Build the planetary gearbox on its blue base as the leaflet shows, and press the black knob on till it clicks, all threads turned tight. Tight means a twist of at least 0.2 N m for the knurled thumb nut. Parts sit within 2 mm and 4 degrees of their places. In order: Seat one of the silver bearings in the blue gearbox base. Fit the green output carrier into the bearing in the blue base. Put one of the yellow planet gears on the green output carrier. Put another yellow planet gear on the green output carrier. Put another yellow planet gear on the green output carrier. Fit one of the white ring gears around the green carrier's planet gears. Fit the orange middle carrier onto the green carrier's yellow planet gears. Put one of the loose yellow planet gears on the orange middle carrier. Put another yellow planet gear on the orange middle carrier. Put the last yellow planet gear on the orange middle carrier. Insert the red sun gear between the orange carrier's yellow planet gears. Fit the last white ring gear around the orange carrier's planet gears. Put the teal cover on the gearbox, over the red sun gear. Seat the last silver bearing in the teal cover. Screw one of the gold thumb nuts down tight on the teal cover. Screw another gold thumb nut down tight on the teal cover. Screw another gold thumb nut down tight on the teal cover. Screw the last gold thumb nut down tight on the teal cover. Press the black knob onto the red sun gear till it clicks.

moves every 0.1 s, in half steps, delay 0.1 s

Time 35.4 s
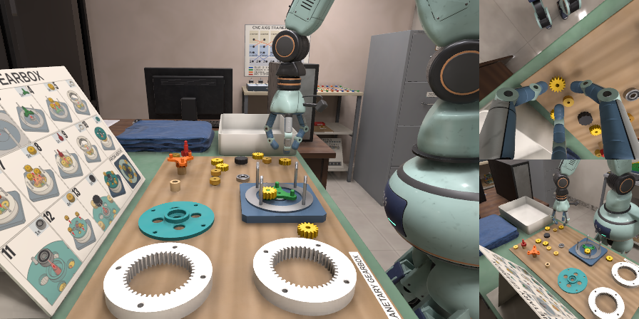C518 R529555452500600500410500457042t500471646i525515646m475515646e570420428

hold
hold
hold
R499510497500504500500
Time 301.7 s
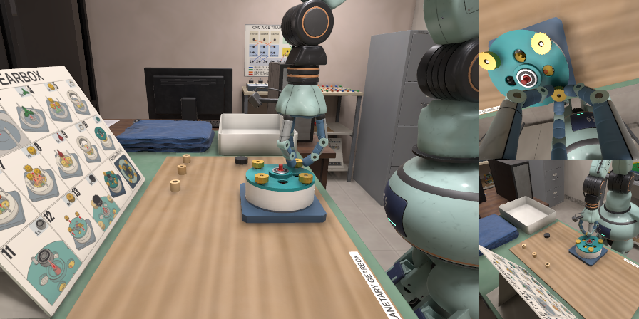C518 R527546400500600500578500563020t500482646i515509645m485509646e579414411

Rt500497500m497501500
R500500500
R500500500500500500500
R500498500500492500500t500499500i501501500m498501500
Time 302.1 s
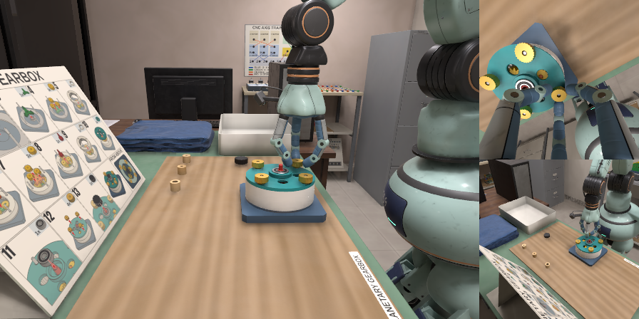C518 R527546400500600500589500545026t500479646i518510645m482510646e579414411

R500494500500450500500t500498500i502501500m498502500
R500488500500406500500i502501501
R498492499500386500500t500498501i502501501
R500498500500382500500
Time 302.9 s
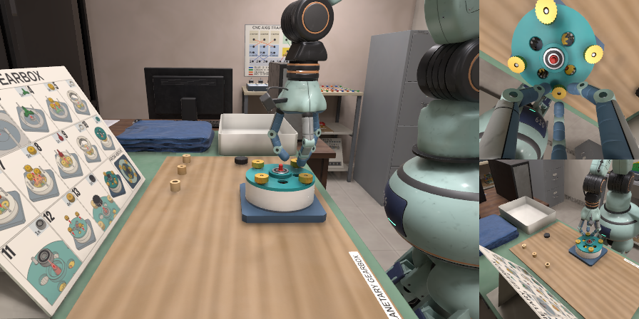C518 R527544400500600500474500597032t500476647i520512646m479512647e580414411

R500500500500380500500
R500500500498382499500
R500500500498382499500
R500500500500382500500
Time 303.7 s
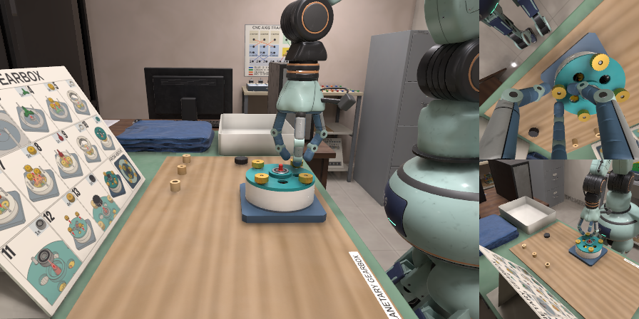C518 R527544400500600500411500454032t500476647i520512646m479512647e580414411

R500500500500380500500
R500500500500380500500
R500500500500380500500
R500500500500382500500
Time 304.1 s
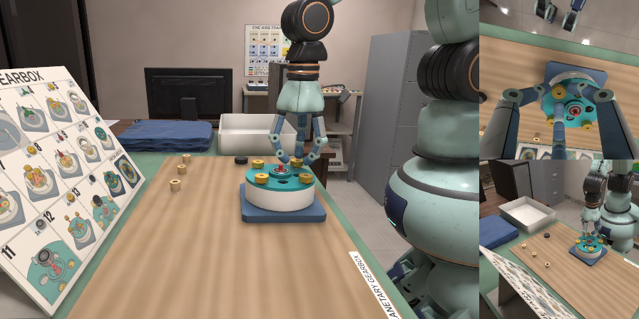C518 R527544400500600500480500402032t500476647i520512646m479512647e580414411

R500500500500380500500
R500500500500380500500
R500504500500380500500
R500506500500382500500t500506500i496498501m505497500
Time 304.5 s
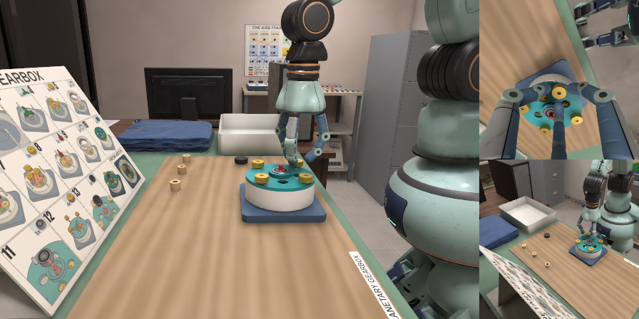C518 R527544400500600500564500423032t500476647i520512646m479512647e580414411

R500506500500382500500
R500504500500390500500t500506500i496497500m505497500
R500502500500432500500t500503499i497498498m504498498
Rt500508496i490494494m511495494
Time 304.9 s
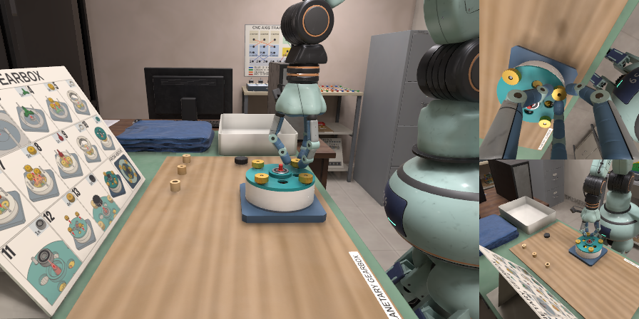C518 R527545400500600501600500495023t500481647i517510647m483509647e579414411

R500500500497496501500t500514493i483490490m518491490
Rt500517491i479488487m522488487
R500500500500500500500t500513494i484491492m516491491
Rm516491491
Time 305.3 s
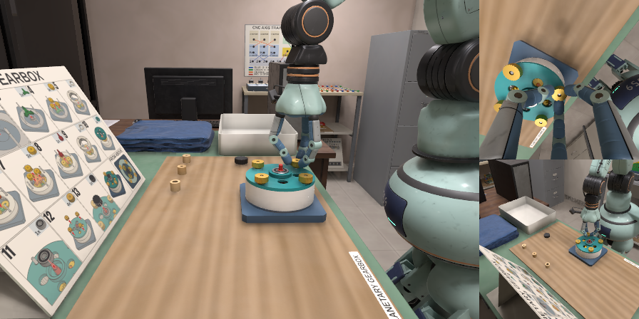C518 R527545400500600499600500499019t500483646i515509646m485508646e579414411

Rt500513494
R500498500500510500500i484490491
R500498500500550500500
R500500500500594500500
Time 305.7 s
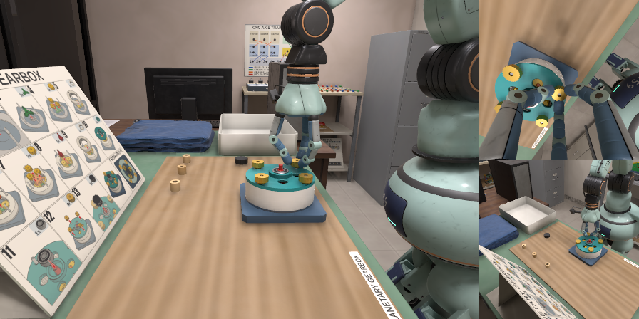C518 R527545400500600500600500492019t500483646i516509646m485508646e579414411

R502500501500616500500t500514493i482490490m517490490
R502500501500618500500t500516492i480489488m519488488
R500500500501620498500t500518490i478488486m522487486
R500500500501620498500t500519490i477487486m523487485
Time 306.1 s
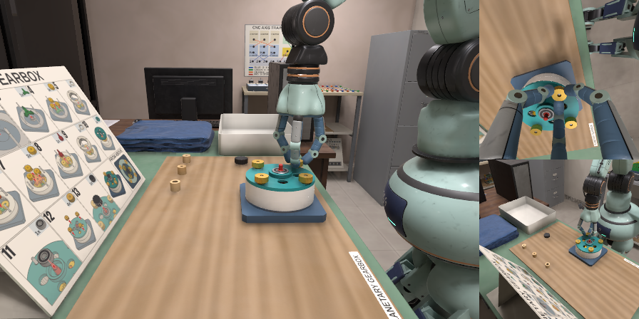C518 R527545400499600500560500420019t500483646i515509646m485508646e579414411

R500500500500620500500
R502498501500620500500
R500498500500620500500
R500500500500620500500
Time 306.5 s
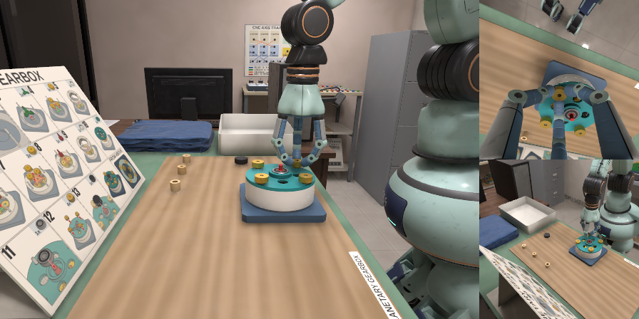C518 R527545400500600500476500403018t500483646i515509646m485508646e579414411

R500500500500620500500
R500500500500620500500
R500500500500620500500
R501498498500620500500
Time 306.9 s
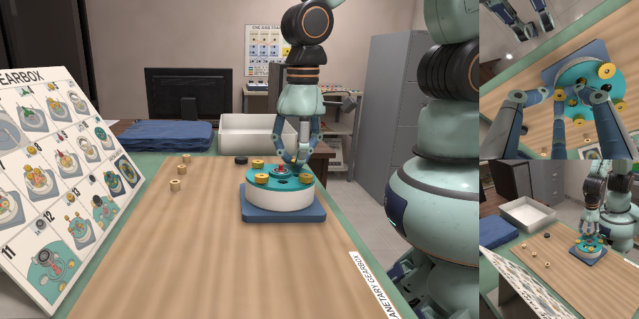C518 R527546400500600500409500459018t500483646i515509646m485508646e579414411

R500500500500620500500
R500500500500620500500
R500498500500620500500
R500500500500620500500
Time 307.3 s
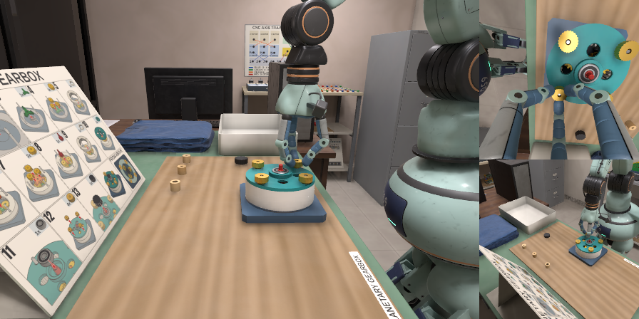C518 R527546400500600500411500546018t500483646i515509646m485508646e579414411

R500500500500620500500
R500500500500620500500
R500500500500620500500
R500500500500620500500
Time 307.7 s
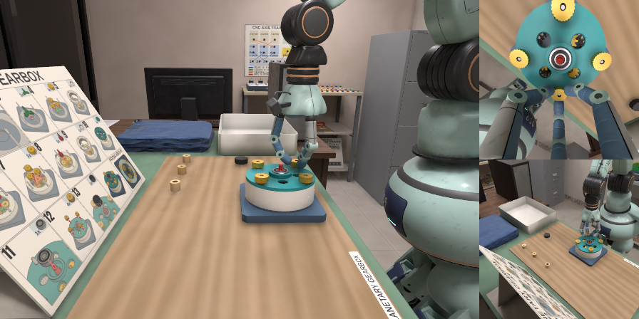C518 R527546400500600500492500600018t500483646i515509646m485508646e579414411

R500500500500618500500
R500500500500622500500t500514493i483490490m518489490
R500500500500622500500t500505498i494496497m506496497
R500500500500610500500t500499500i501500500m499501500
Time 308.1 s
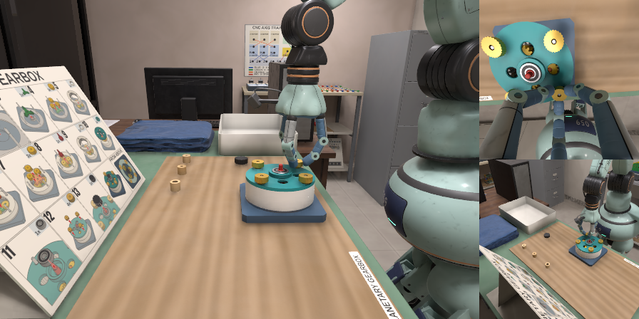C518 R527546400500600500564501577019t500483646i515509646m485508646e579414411

R500500500500570500500t500497500i503502500m498502500
R500500500500526500500t500496500i503502500m497502500
hold
hold
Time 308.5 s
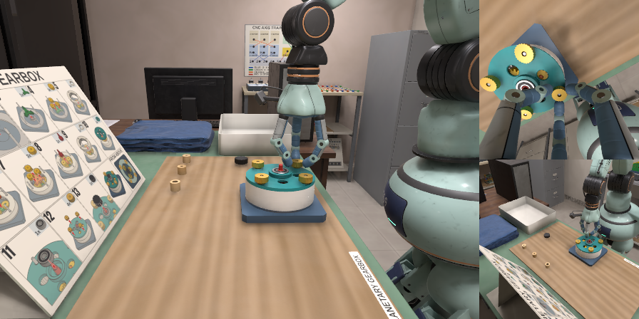C518 R527546400499600500590501543026t500479646i518511646m482510646e579414411

R500494500500450500500t500498500i501501500m498501500
R500490500500402500500i501501500
R500492500500382500500i502501500
R500498500500382500500t500499500
